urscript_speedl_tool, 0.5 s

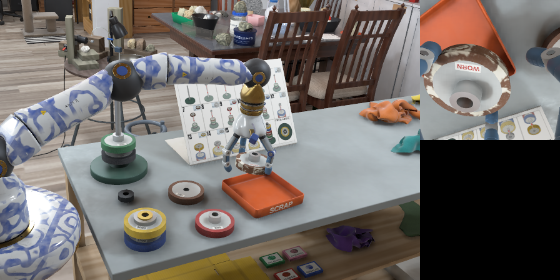R 131 616 1135, -1 100 0, -88 -1 47, 103, tips 0 -66 146, 46 26 146, -51 32 146. Base. Camera 732, 3 44 90, 100 -6 0

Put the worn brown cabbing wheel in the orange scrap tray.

speedl(in_tool([-0.009, -0.034, 0.048, 0.00, 0.00, 0.03]), a=5)
rq_move(97)
set_thumb([0.000, 0.000, 0.000])
set_index([0.000, 0.000, 0.000])
set_middle([0.000, 0.000, 0.000])
set_base([0.000, 0.000, 0.000])
